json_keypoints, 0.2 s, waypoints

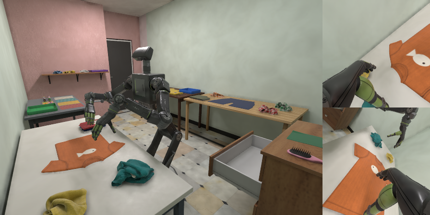R 490 -146 926, 27 2 -96, 8 100 5, 96, tips 15 -12 123, 21 106 124, 4 106 125, -13 107 122, -28 104 102. L 514 276 976, 0 0 -100, -100 0 0, 96, tips 15 12 123, 21 -106 124, 4 -106 125, -13 -107 122, -28 -104 102. Base. Camera 765 1154 1370, -59 -76 -27, -79 61 -2
{"right": {"points": [457.8, -148.9, 1041.9, 485.5, -203.8, 923.7, 494.6, -88.3, 929.1], "thumb": [15.0, -12.0, 123.1], "index": [21.1, 105.7, 124.2], "middle": [4.0, 106.3, 125.3], "ring": [-12.5, 106.7, 121.6], "little": [-28.1, 104.4, 102.2]}, "left": {"points": [513.9, 276.5, 1095.6, 455.6, 276.4, 975.8, 571.6, 276.4, 975.4], "thumb": [15.0, 12.0, 123.1], "index": [21.1, -105.6, 124.2], "middle": [3.9, -106.2, 125.3], "ring": [-12.6, -106.9, 121.5], "little": [-28.2, -104.4, 102.2]}, "base": [0.0, 0.0, 0.000]}

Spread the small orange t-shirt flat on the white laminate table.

{"right": {"points": [449.8, -167.5, 1044.9, 458.0, -222.5, 923.8, 471.8, -107.4, 928.1], "thumb": [14.9, -12.0, 123.1], "ring": [-12.6, 106.7, 121.6]}, "left": {"points": [513.9, 276.6, 1096.1, 455.6, 276.4, 976.2, 571.6, 276.4, 975.9]}, "base": [-0.1, 0.0, 0.000]}
